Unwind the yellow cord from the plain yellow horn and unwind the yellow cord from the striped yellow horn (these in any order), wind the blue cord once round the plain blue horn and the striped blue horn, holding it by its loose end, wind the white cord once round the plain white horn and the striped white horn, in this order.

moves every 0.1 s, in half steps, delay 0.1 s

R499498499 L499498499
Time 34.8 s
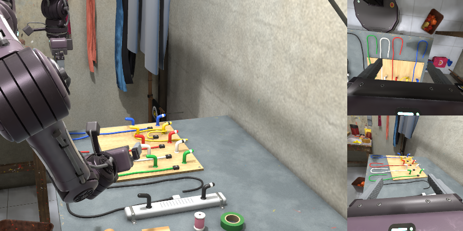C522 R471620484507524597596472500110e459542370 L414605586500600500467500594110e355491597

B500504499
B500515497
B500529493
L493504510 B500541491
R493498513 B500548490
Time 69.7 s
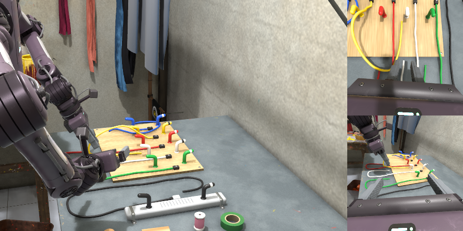C522 R461635509512524596596472495110e444557396 L445659568549587512524500403026e375579634

L503534500500496500500
L501542499500494500500
L500542500
L500536500
L499532499
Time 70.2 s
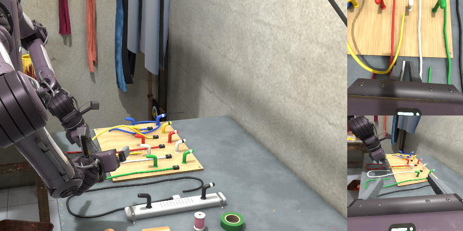C522 R461635509512524596596472495110e444557396 L446669568548586513527500404018e379583631

L497526500
L497514500
hold
hold
L497498500500500500482
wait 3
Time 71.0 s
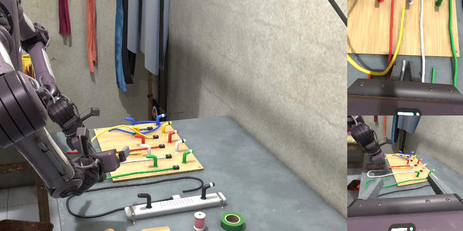C522 R461635509512524596596472495110e444558396 L446673568548586513527500404018e380585630

hold
hold
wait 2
L507486504
L517470511500498500500
L533452520500494497500
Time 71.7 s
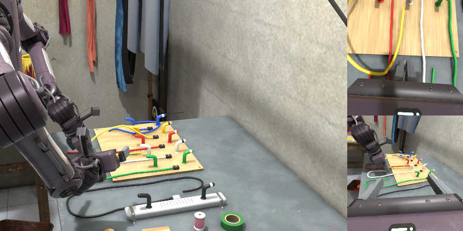C522 R461635509512524596596472495110e444557396 L447671568548586514527500404005e379584631

L549440527501494496500
L565444536501496496500
L579460545501496496500
L589482546503498494500
L593500544503500494500
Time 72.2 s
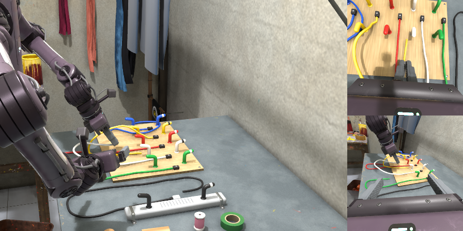C522 R461635509512524596596472495110e444558396 L464658578551584517531500405005e378586629

L596516538501500493500
L596528533501500493500
L594530529501500493500
L594524529501500493500
L596516530501500493500
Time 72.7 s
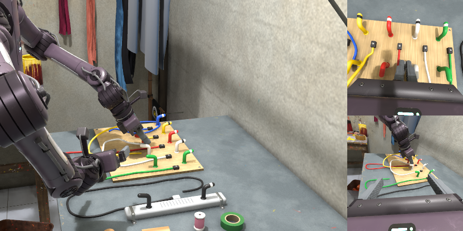C522 R461635509512524596596472495110e444557396 L494665588556581518531500405005e392591624

L597506531503500491500
L591500529504502493500
L583498526503506494500
L574498523503516494500
L568498521504526493500
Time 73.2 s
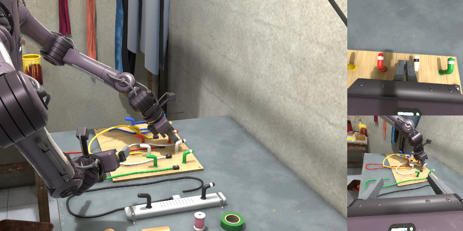C522 R461635509512524596596472495110e444557396 L517666595560578517527500404005e407591617

L563500512504532493500
L554500504506534494500
L539498490504534496500
L526498481504532496500
L516498474506534497500
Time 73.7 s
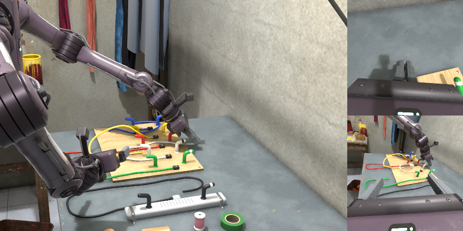C522 R461635509512524596596472495110e444557396 L532667596567574501497504400005e416587613

L513498469507534498500
L506498464506534500500
L500498462504534498500
L492498462504534498500
L483496465506534500500
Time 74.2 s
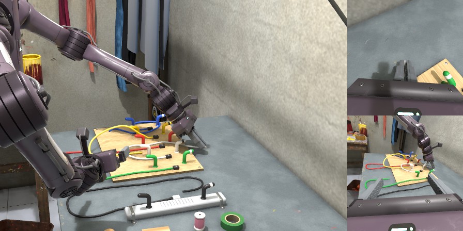C522 R461635509512524596596472495110e444557396 L534667586565574483465510407005e421584612

L468494467509534503500
L451494467509532505500
L433494469509532508500
L419492473510534507500
L409490474510532504500
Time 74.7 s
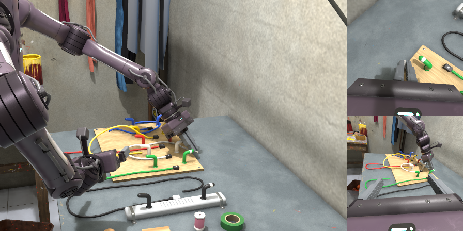C522 R461635509512524596596472495110e444557395 L522666577555578470437515423005e416580619

L403492472513530501500
L394494466514530500500e450492535
L390492465514528497500
L392494466513526495500
L399496467513524495500
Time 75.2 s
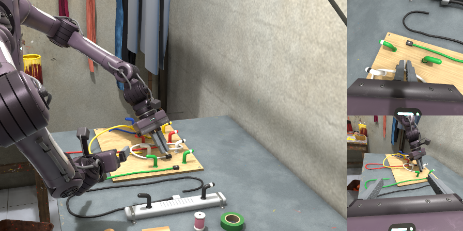C522 R461635509512524596596472495110e444557396 L495663569547581466419525447006e402576630

L404502464511520497500
L411502466510514498500
L414506466506512500500
L410512461503510503500
L416512464503508503500
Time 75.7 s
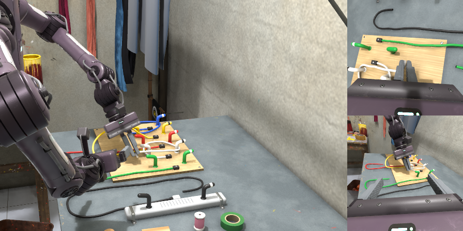C522 R462635509512524596596472495110e444557396 L473664561545583467413532463006e392575634

L423514468504506501500
L430514469503506503500
L443510473502504504500
L463504481
L474504487499502504500
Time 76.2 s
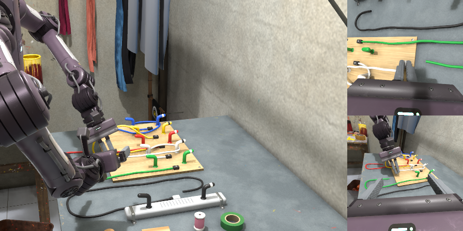C522 R462635509512524596596472495110e444557396 L459667555544584469412535468006e387575634

hold
hold
L493502496
L503504503
L517506511
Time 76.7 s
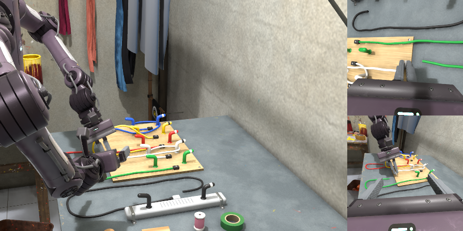C522 R461635509512524596596472495110e444557396 L459667556544584469411534469006e387575634

L530506518
L533504520
L526504516500500500517
L512502508
L503498503
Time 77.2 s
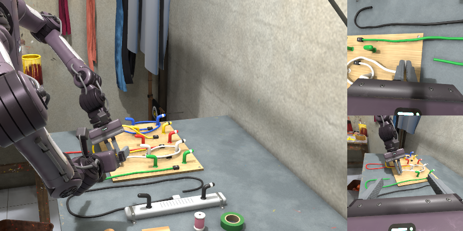C522 R461635509512524596596472495110e444557396 L465669559542585468411533469005e390576634

hold
hold
hold
hold
hold
L497488497497492500500
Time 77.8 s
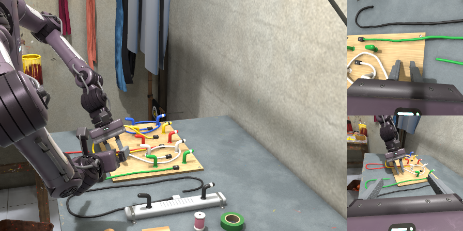C522 R461635509512524596596472495110e444557396 L465668560543585468411533469022e390576634

L494472494494484503500
L487452490492474506500
L483440486489464509500
L477442484487462507500
L471448481489464506500
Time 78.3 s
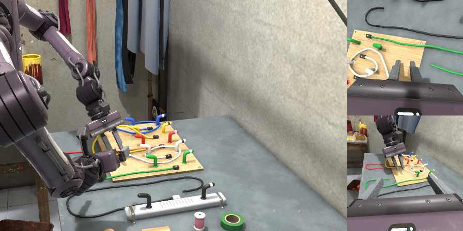C522 R461635509512524596596472495110e444557396 L463657557545585472419526447022e387573636

L463452478487460507500
L457456479487454507500
L450462477489454509500e500504500
L450466477490458507500
L461476483493470504500
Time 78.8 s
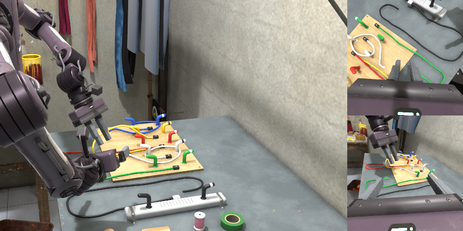C522 R461635509512524596596472495110e444557396 L451645551549585481446513417022e385573636

L473486488494480503500
L486492495
L493498499
L497500500500500500500
hold
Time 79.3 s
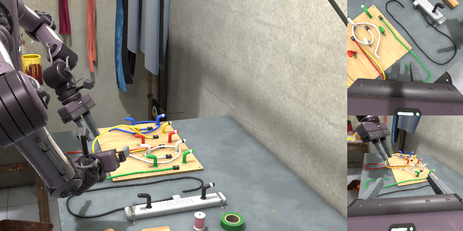C522 R461635509512524596596472495110e444557396 L447643549549586485457509410022e385575635

hold
hold
hold
hold
hold
